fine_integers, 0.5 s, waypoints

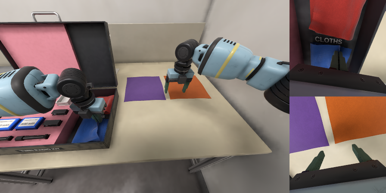R 613 -165 73, 0 0 -100, 6 -100 0, 89. L 455 210 35, 0 -3 -100, -4 -100 3, 2. Base. Head 0 45. Camera 218 0 422, 71 0 -71, 0 -100 0
61274,-16512,7289,-31378,-951,-23,8857,45512,20996,3502,31071,-606,76,189,0,0,0,-2,7867

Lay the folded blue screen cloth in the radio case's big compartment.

61267,-16490,7301,-31375,-950,-23,8857,45325,19983,2953,31059,-618,84,335,13,11,2,-2,7867
